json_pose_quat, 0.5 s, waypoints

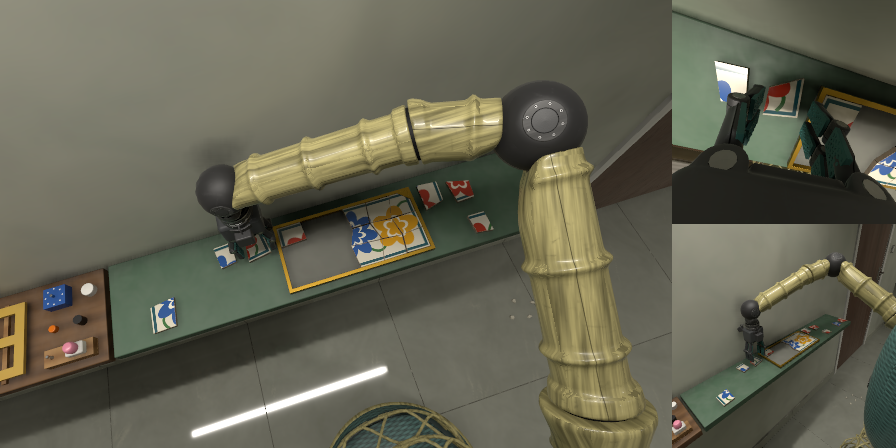R 702 107 51, 0 0 -100, -11 -99 0, 58. Base. Camera 320 42 856, 39 -13 -91, -39 -92 -4
{"arm": {"position": [0.702, 0.107, 0.051], "rotation": [0.002, 0.998, -0.055, -0.001], "gripper": 0.058}, "base": [0.000, 0.000, 0.000]}

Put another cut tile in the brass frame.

{"arm": {"position": [0.703, 0.107, 0.023]}}
